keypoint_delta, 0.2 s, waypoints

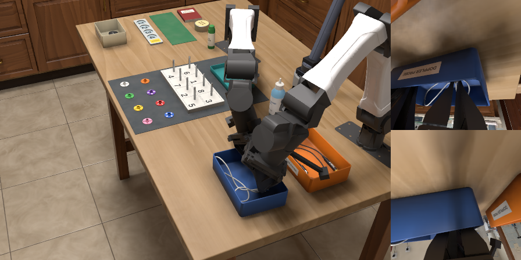R 147 788 839, 31 78 -55, 89 -4 45, 9. L 164 779 749, -47 88 10, -23 -1 -97, 8. Camera 809, 0 63 78, 100 -1 0

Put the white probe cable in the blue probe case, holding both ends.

R498500500508500504492500496 L495501510515505479505507465
